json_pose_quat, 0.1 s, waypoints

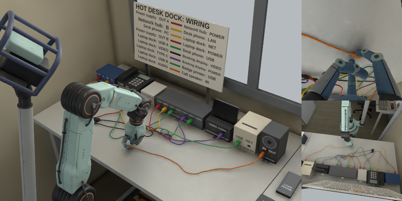R 371 83 18, -6 21 -98, -28 93 22, 28, tips 0 28 102, 16 9 146, -17 10 146. Base. Camera -504 -883 1179, 59 56 -58, 65 -76 -7
{"arm": {"position": [0.371, 0.083, 0.018], "rotation": [0.014, 0.143, -0.983, -0.110], "gripper": 0.028, "thumb": [0.000, 0.028, 0.102], "index": [0.016, 0.009, 0.146], "middle": [-0.017, 0.010, 0.146]}, "base": [0.000, 0.000, 0.000]}

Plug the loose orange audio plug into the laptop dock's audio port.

{"arm": {"position": [0.371, 0.083, 0.014], "rotation": [0.013, 0.137, -0.984, -0.110], "thumb": [0.000, 0.029, 0.103]}, "base": [0.000, -0.001, 0.000]}
